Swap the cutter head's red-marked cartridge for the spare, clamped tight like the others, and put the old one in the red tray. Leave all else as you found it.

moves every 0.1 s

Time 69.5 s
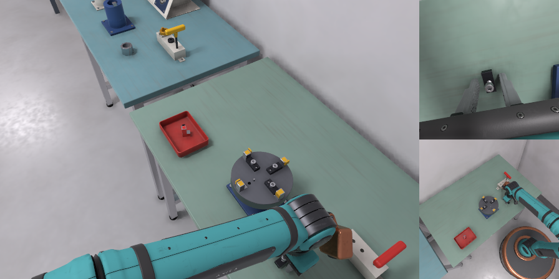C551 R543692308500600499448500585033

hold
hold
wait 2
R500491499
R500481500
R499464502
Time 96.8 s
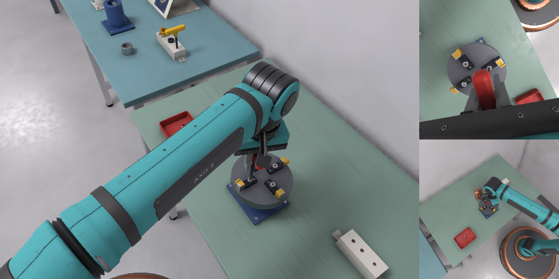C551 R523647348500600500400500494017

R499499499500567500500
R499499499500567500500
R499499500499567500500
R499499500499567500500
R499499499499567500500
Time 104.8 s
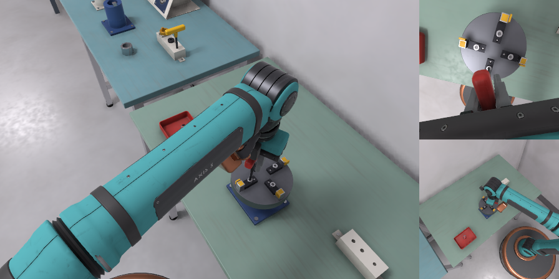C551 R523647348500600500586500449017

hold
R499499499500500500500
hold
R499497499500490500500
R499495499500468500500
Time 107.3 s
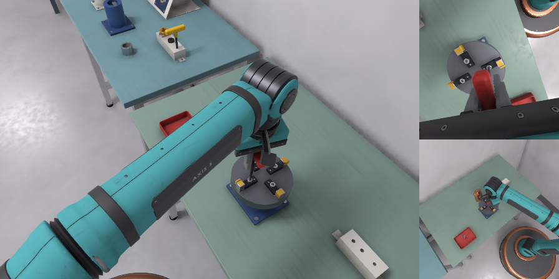C551 R523645348500600500407500462017

R499499499500435501500
R499499499500435501500
R500499499500435500500
R500499499500435500500
R499500499500439500500
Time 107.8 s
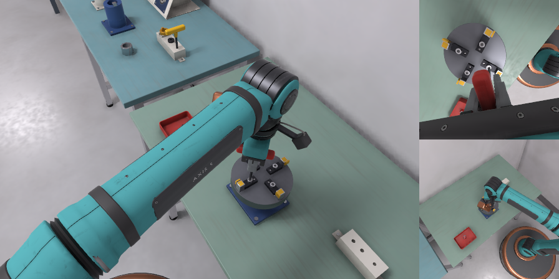C551 R523646348500600500483500401017

R499502500500458500500
R499504500500479500500
hold
R499502499
hold
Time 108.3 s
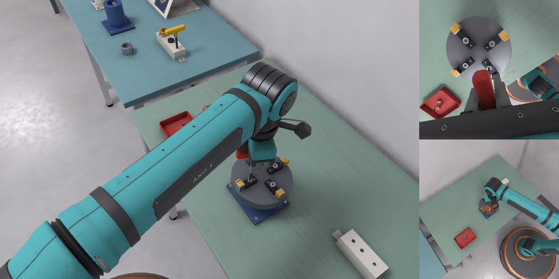C551 R523647348500600500511500401017

hold
hold
R499498499500506501500
R499498499500514501500
R499498499500532500500
R499499499500549500500
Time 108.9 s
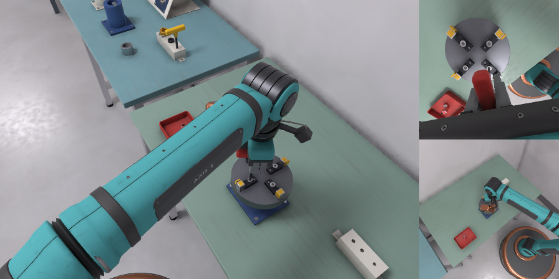C551 R523647348500600500494500400017

R499499499500561500500
R499499499500565501500
R499499499500566500500
R498499499500565500500
R498499499500565500500
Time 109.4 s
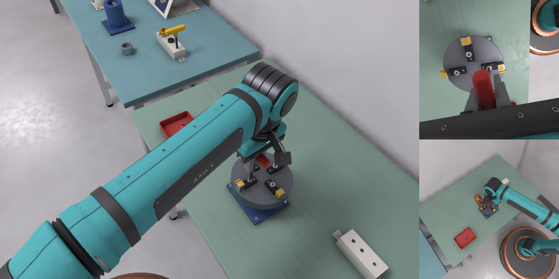C551 R523647348500600500413500450017

R499499499500565500500
R499499499500565500500
R499499499499565500500
R499499499499566500500
R499499499499566500500
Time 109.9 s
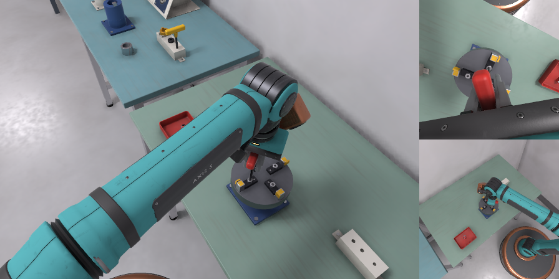C551 R523647348500600500412500547017

R499499499500565500500
R499499499499565500500
R499499499499565500500
R499499499499559501500
R499499499500548501500
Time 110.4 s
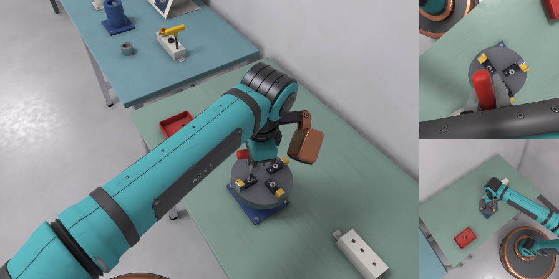C551 R523647348500600500493500600017

R499499499500539501500
R499499499499535500500
R499498499499534500500
R499498499499534501500
R499498499500533501500
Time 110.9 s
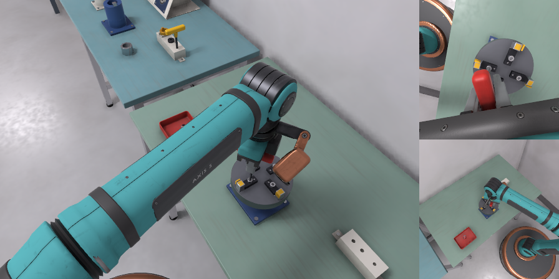C551 R523647348500600500548500588017

R499498499500533501500
R498498499500534500500
R499498499499534500500
R499498499499534501500
R499498499500534501500
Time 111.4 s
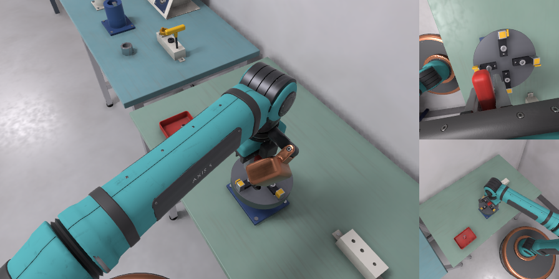C551 R523647348500600500586500552017

R499499499500500500500
hold
hold
R500499499500497500500
hold
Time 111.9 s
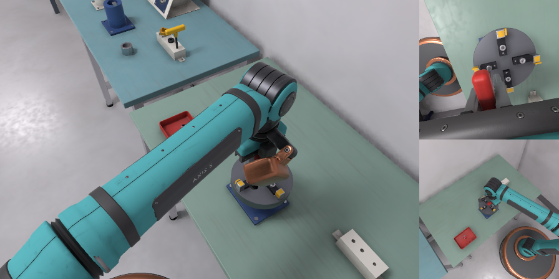C551 R523647348500600500586500552017

hold
R499489499
R499477499500499500500
R505468496500493500500
R514469490500484500500
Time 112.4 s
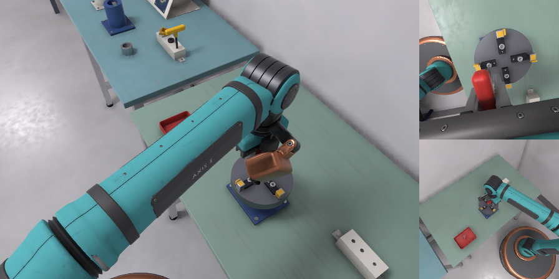C551 R524641348500600500584500554017

R529477480500474500500
R544488470500468500500
R556499463500465500500
R561507460500465499500
R562513459499466499500
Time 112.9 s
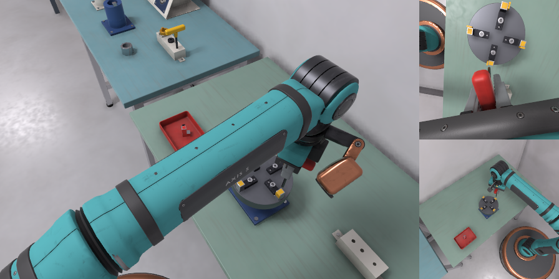C551 R543637336499600501550500587017

R561516459499467498500
R561520460499467499500
R561522461500468499500
R560525461500468499500
R559526461500468499500
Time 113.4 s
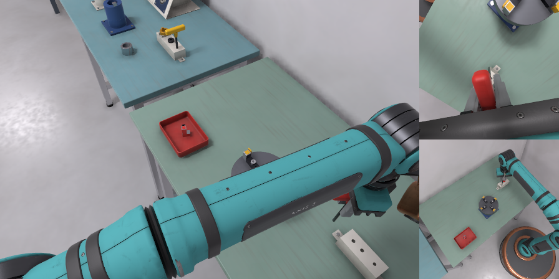C551 R571645318499600501501499600017

R557529462499467499500
R554530464499466499500
R544529471500469499500
R531525479500473499500
R516516489500482499500
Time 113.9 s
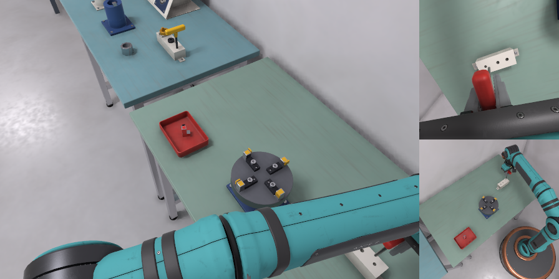C551 R593658304499600500454499589017

R506508495
hold
hold
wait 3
R498498501
R498498502
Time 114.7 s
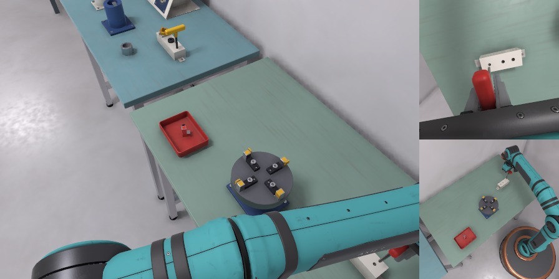C551 R595661303500600500447500585017

hold
hold
hold
R499505500
R499511499
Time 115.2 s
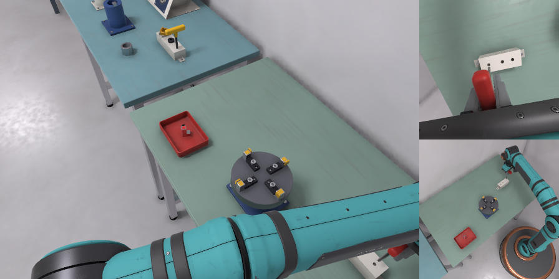C551 R595662303500600500447500585017

R499514499
R498513499
R498511500500500499500
R498510500
hold
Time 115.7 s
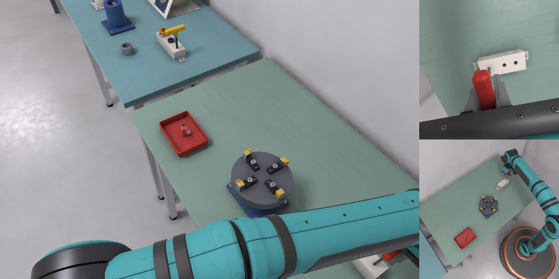C551 R594668303500600500447500585017

R499501500
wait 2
R499507500
R499514500
R499520500
R499519500500501500522
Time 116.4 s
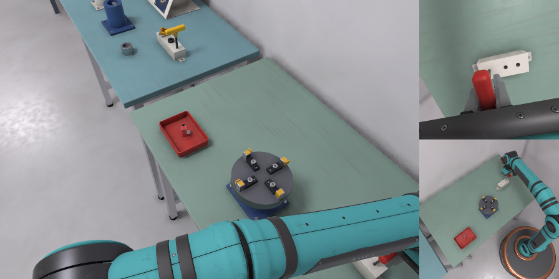C551 R595673303500600500447500585017

R499512500
hold
hold
hold
hold
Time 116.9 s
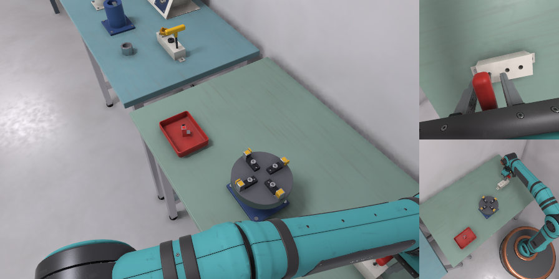C551 R595676303500600500448500586039

hold
R498487501
R498475501
R499460500
R499453500500500500540
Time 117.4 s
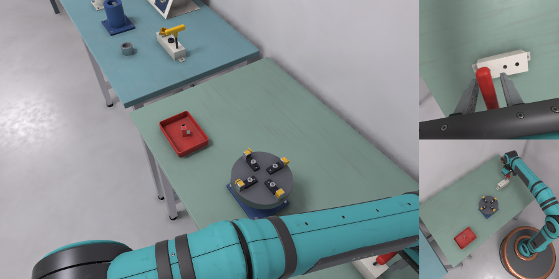C551 R594669303500600500448500586039

R499449500500500500540
R499451500500500500540
R499460500500499500540
R499472500500500500540
R499484500500500500540
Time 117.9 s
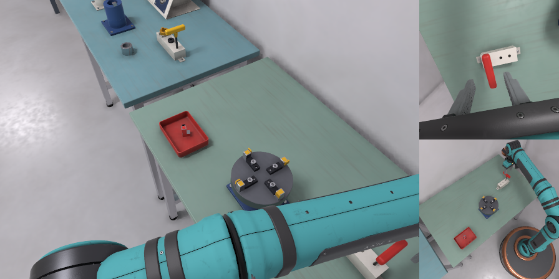C551 R595650303500600500448500585063

R499493500500500500540
R499497500500500500529
hold
hold
hold
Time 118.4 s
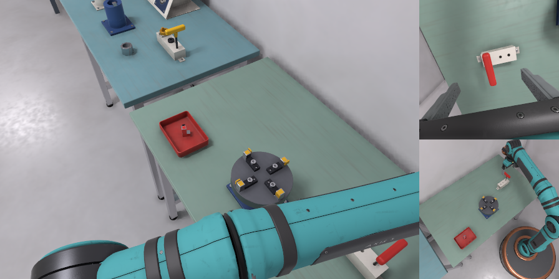C551 R595648303500600500448500585110

hold
hold
hold
hold
hold
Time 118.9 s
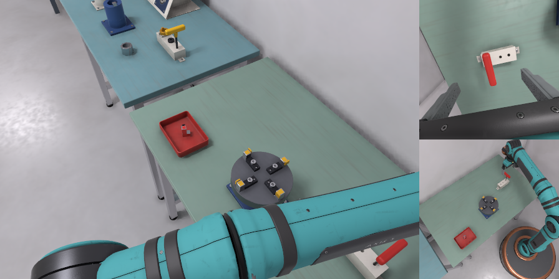C551 R595648303500600500448500585110

hold
hold
hold
hold
hold
hold
hold
hold
hold
hold
hold
hold
R498499500
done
